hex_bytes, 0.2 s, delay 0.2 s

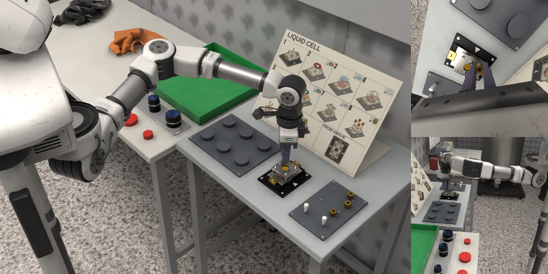R 190 938 1020, 0 100 0, 8 0 100, 16. Base. Camera 1006, -3 64 76, 100 4 0

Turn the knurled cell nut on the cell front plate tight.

8008017F47FE800D4DEBA800800800
